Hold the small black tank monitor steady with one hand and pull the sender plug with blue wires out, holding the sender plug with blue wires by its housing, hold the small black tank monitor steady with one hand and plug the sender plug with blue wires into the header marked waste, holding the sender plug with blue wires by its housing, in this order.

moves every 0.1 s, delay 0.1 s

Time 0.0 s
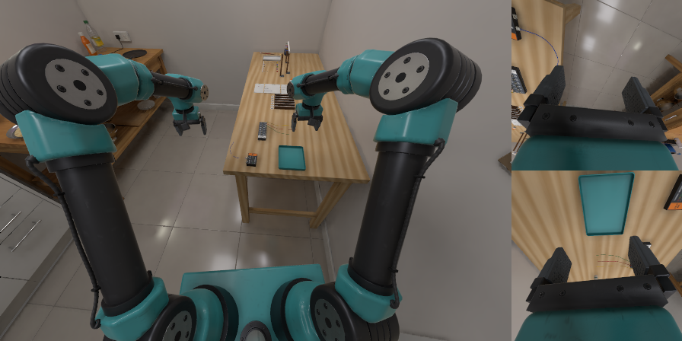C551 R556621410500600500400500494094 L429622402500600500400500494094

hold
R497502500500502501500 L502502500500498499500
R493504500500505502500 L506504501499496496494
R489506499500509504500 L510507502499493494500
R484508498500513506500 L514510502498490492495
R481510498500515507500 L517511502498488490500
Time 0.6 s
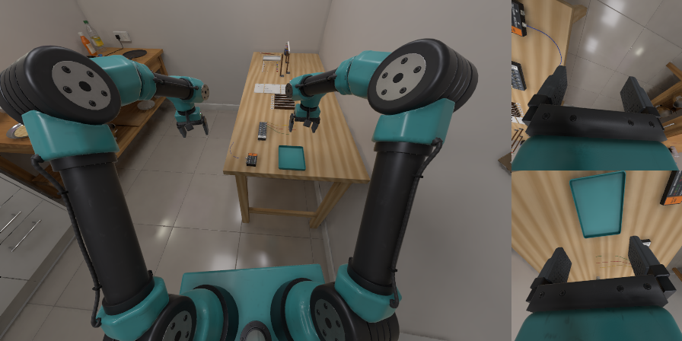C551 R552623410496600500400496505094 L433624403507600499401506486084

R479510499499516508500 L518512503497487489496
R479509499499517508500 L519511503496487489500
R479509499499516508500 L519511503496487489496
R478508498498516508500 L519510503495487489500
R477509499497516508500 L519511504495487488495
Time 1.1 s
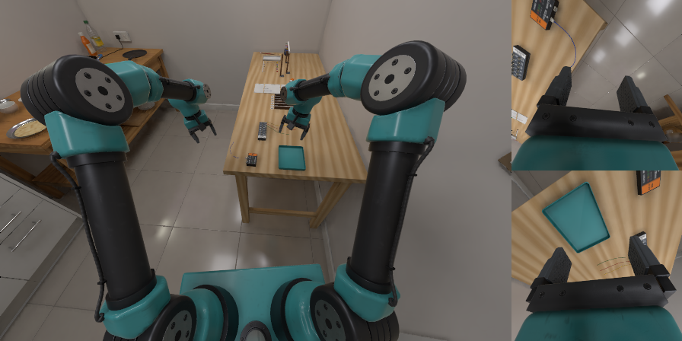C551 R539629409480598502410481538094 L444631405529596496413525458075

R478509499497516508500 L519510504494488488500
R478508498497516508500 L519511503493488489496
R478508498496516508500 L519510503493488490500
R478508499495516508500 L519510504493488489495
R478509499495516509500 L519510504492488489500
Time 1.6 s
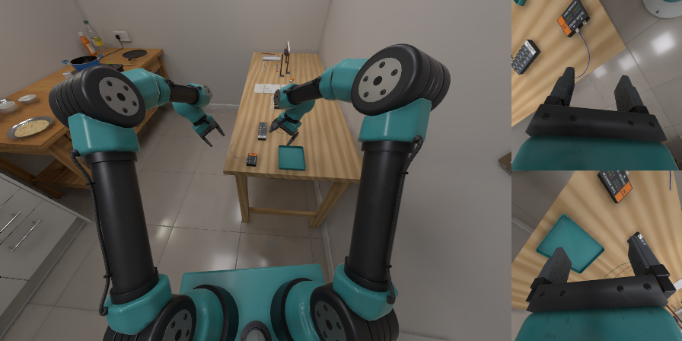C551 R527634408467594504430473565094 L455637407550587494432535436061

R478508498495516509500 L519511503491489489496
R478509498494515509500 L519511503491490489500
R478509499494515508500 L518511503491490489495
R479509499493515508500 L518511503490490490500
R479510498493515509500 L518511503489490490496
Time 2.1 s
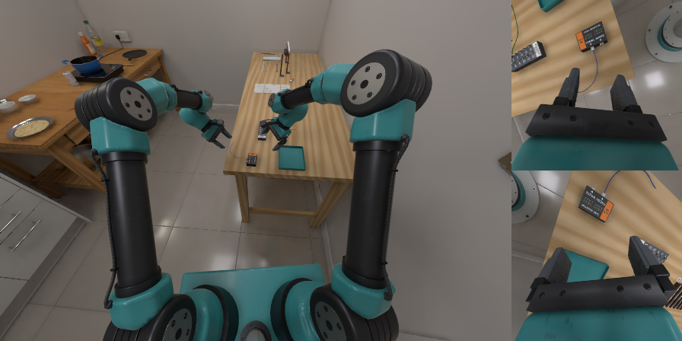C551 R514639408453588505457472586094 L465643408567573491454533418052

R480510498493514509500 L517511502490490489500
R480511499492514509500 L516513502489491489495
R481512499492513509500 L515513502488492490500
R482513499492513509500 L515513502488492490496
R484515499491513508500 L514514501488493490500
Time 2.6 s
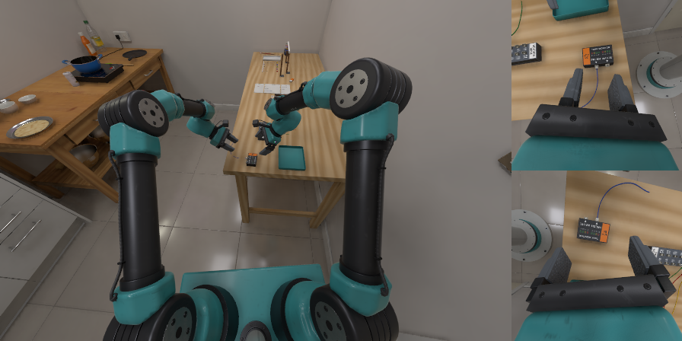C551 R503646407440580507486481597094 L474650410582557490474520405039

R486517499490513508500 L513515501488493490497
R488517499491512509500 L512514501488494490500
R492516499492510508500 L510513500489495491500
R496513500493508506500 L507511500492496493500
R498509500495506504500 L504508500494497496500
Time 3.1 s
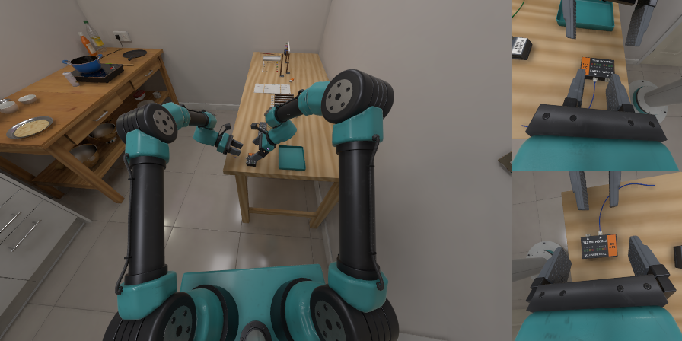C551 R498654406432573508507496600094 L480657410590541489486504401036

R499506500497503503500 L502505500496498498500
L501502500498499499497
L500500500500500499497
hold
hold
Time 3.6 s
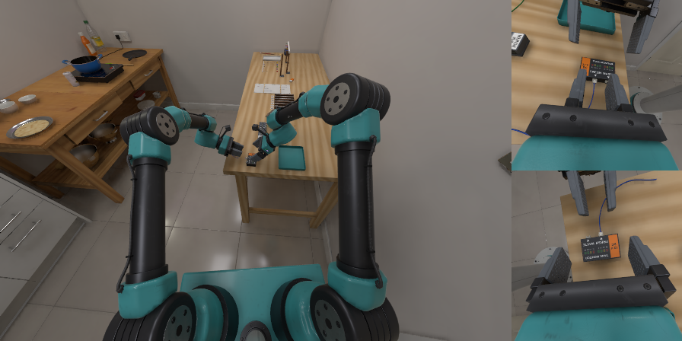C551 R498656406430570508511500599094 L481658410592537489488500401033

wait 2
R498508501 L502504499
R496516501500501500500 L505509499500500500494
R495522502 L507512499
R495524502 L507513498500500500494
R497522501 L508515498499500501500
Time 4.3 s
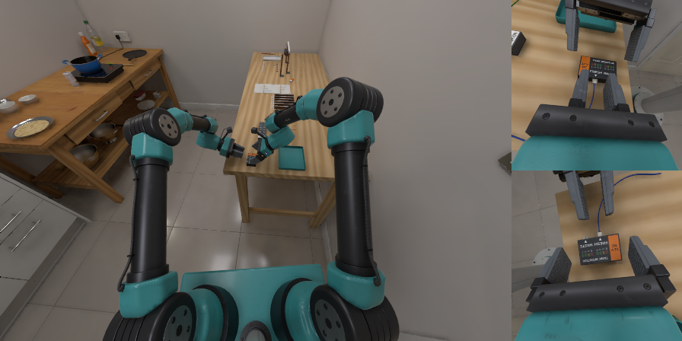C551 R496662407430570509512500599094 L483661410592537489488500401027

R499515500500500499472 L508513498499500501497
R500507500 L507509499500500500500
R499502500500500500500 L504506499
L503503500
L502501500
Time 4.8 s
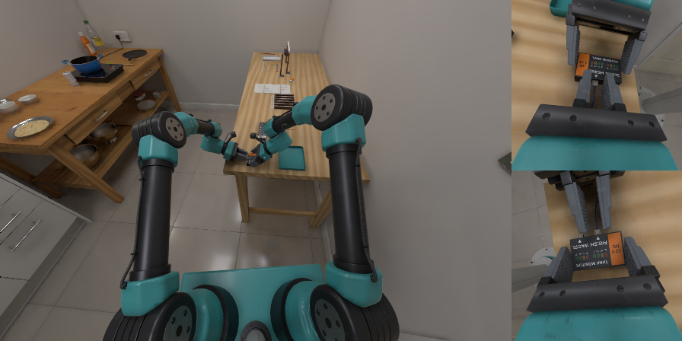C551 R495668407430571509512500599079 L486667409592538489488500401020

L501500500
hold
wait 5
L500500501500500500494
hold
hold
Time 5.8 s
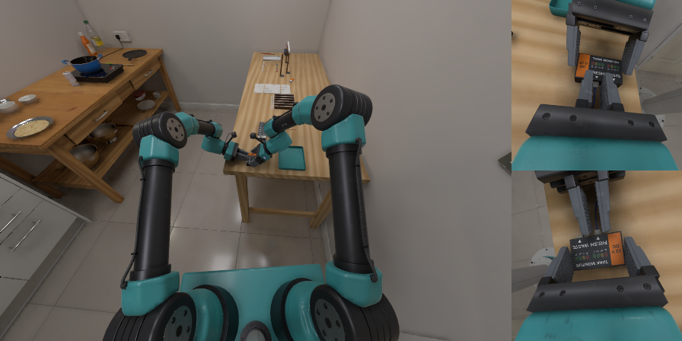C551 R495668407430571509512500599079 L487668409592538489488500401013

L499500500
hold
L500500500
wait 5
L501500500
hold
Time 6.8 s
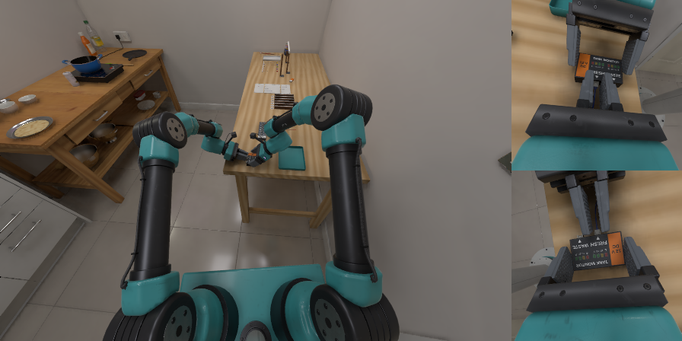C551 R495668407430571509512500599079 L487668409592538489488500401014

hold
hold
hold
L499500500
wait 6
L500500500500500500486
hold
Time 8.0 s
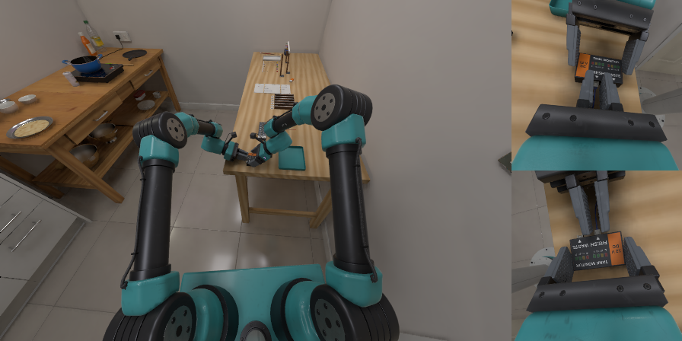C551 R495668407430571509512500599079 L487668409592538489488500401014

hold
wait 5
L499500500
L497500500
L495500501
L493500501
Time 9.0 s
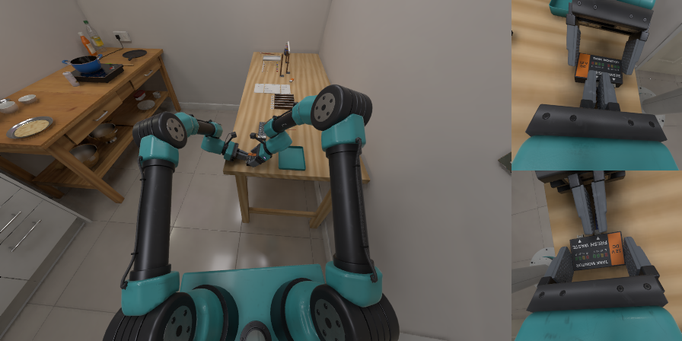C551 R495668407430571509512500599079 L487668409592538489488500401007

L492500501
L493500501
L496500498
L497500494
L498500491
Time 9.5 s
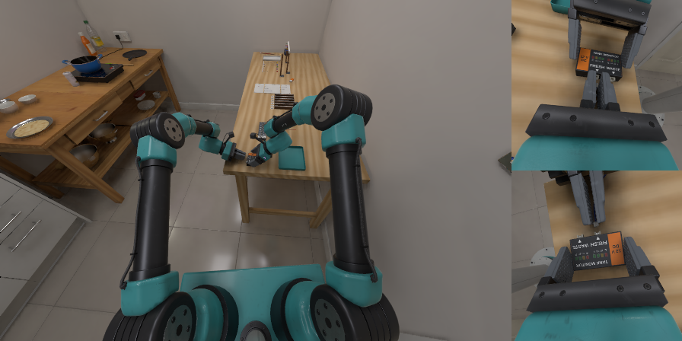C551 R495668407430571509512500599079 L483668408592538489488500401007

L498500488
L499500488
L500500489
L502500493
L502500497
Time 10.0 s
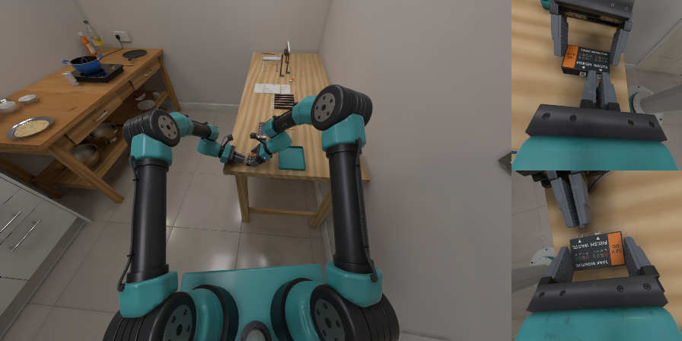C551 R495668407430571509512500599079 L483668403592538489489500401007

L503500498
L503500499
hold
hold
hold
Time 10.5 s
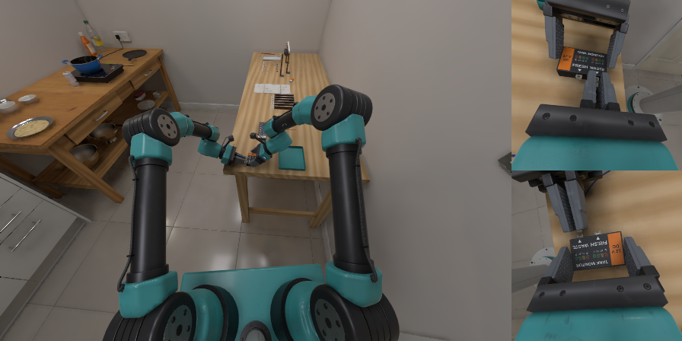C551 R495668407430571509512500599079 L484668402592538489488500401007

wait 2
L501500500
hold
L502500500
L502500500
L503500500
L504500500
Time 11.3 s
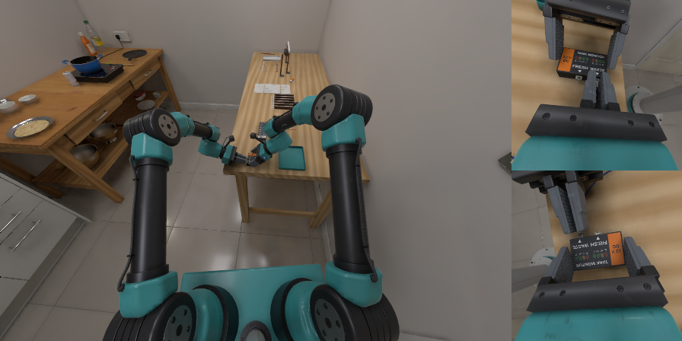C551 R495668407430571509512500599079 L485668402592538489488500401007

L504500499
L504500499
hold
L503500500
hold
hold
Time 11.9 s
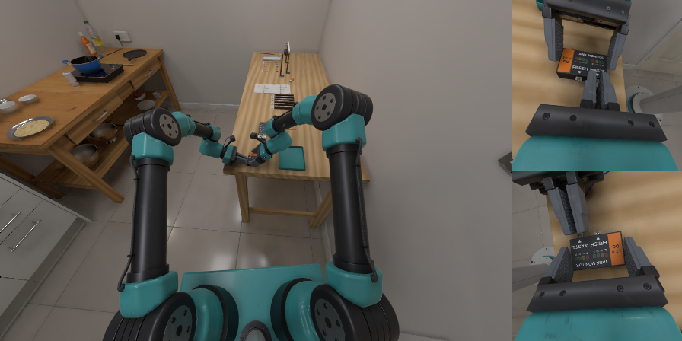C551 R496668407430571508512500599079 L486668402592538489488500401007

L505500499
L507500498
L508500498
L508500499
L509500499
L508500499
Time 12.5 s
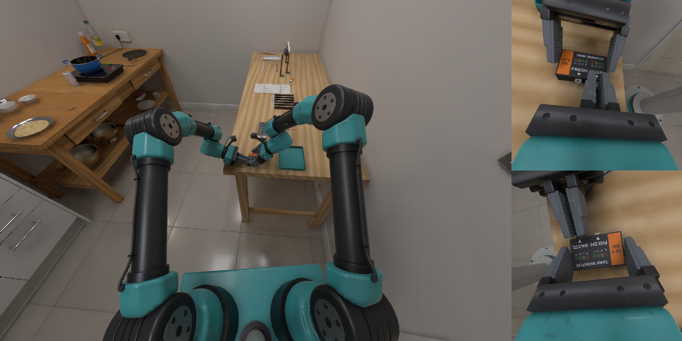C551 R496668407430571508511500599079 L487668402592539489488500401007

L508500499
hold
hold
L505501499
L502501499
L498500500
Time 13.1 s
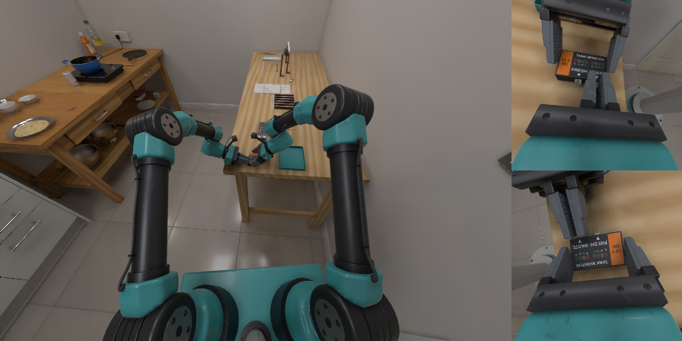C551 R497668407431572508511500599079 L488668402592539489488500401007

L497500500
L496500501
L496500501
hold
hold
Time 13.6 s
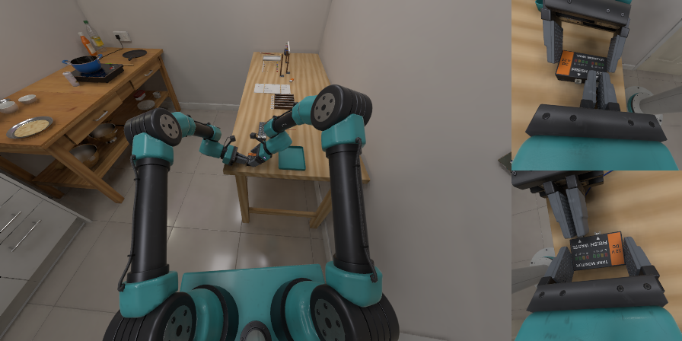C551 R495668407430571509512500599079 L486668402592538489488499401007

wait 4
L500500500
R501500500500500500515 L501500500500500500523
hold
hold
hold
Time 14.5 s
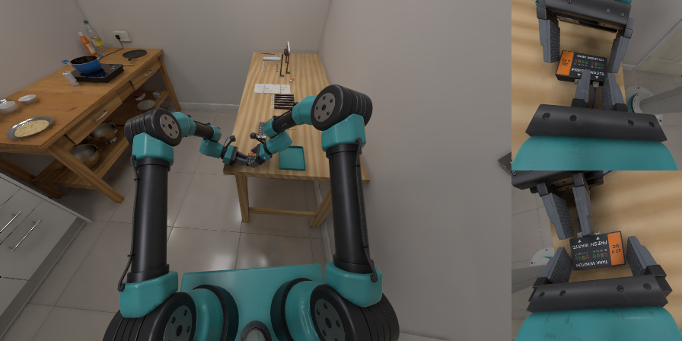C551 R495668407430571509512500599093 L486668402592537489488499401027

R500499500 L499499500500500501504
R500490500 L493493501
R500480499 L486486501500500500506
R502472497 L481481502
R504469495 L480476502500500500507
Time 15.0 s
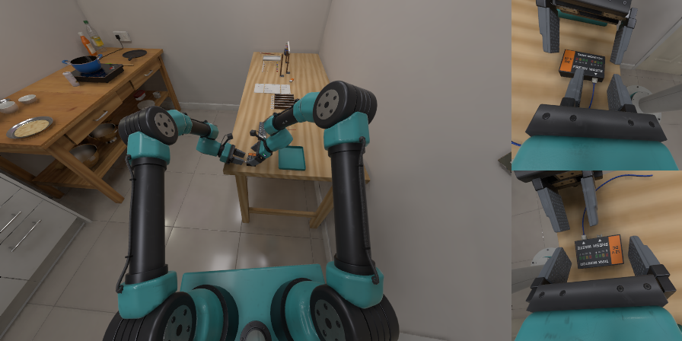C551 R495663407430571509512500599094 L482664402592538489488499401040

R507471490 L480475502
R510474484 L480475502500500500503
R510482484 L485480502
R508490487 L490486501
R505496493 L494492501
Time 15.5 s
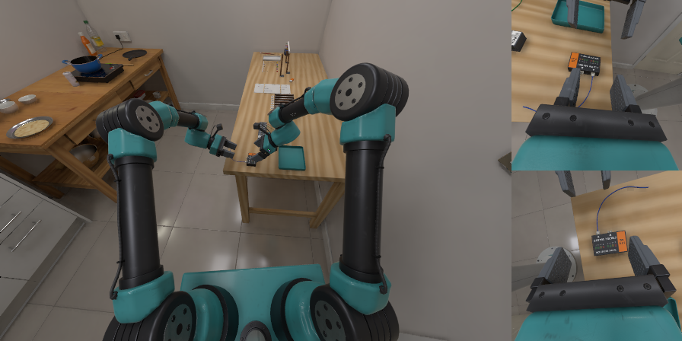C551 R500649400430571509512500599094 L472651403592538489488499401050

hold
hold
hold
hold
hold
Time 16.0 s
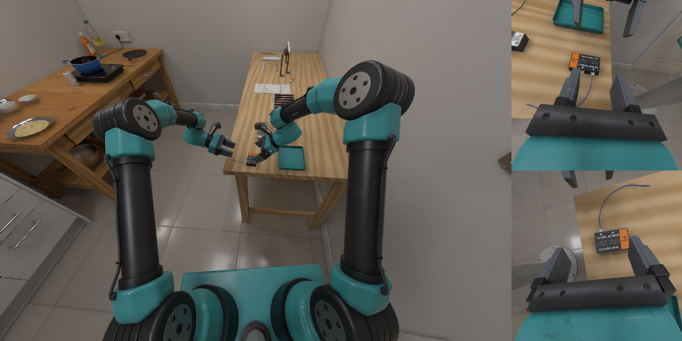C551 R500649399430571509512500599094 L471650403592538489488499401050

hold
hold
hold
hold
hold
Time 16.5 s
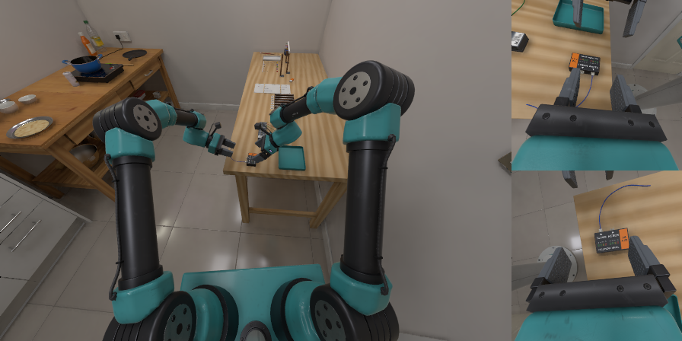C551 R500649399430571509512500599094 L471650403592538489488499401050

done
